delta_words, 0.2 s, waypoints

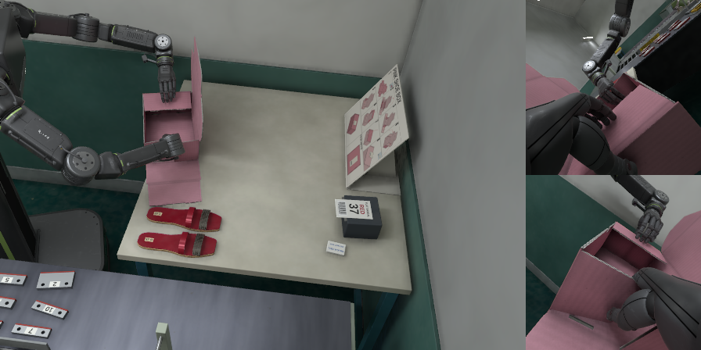R -281 1211 1285, -20 97 17, -6 -19 98, 0, tips 9 39 102, 18 45 106, 3 51 107, -11 39 102, -23 41 92. L -311 1145 1526, 6 94 -35, -16 35 92, 61, tips 13 -2 105, 18 -75 106, 4 -76 105, -11 -77 102, -23 -77 91. Base. Camera 2045, 4 71 70, 100 -6 0

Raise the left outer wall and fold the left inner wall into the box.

R left 1 down 1 tipleft 1 open 1t511536473i498474486m501483492r500500500l500500500 L right 1 down 8 near 2 tipaway 11 tipleft 2 close 1t500499500i500498500m500501500r500499500l500499500 B500500500
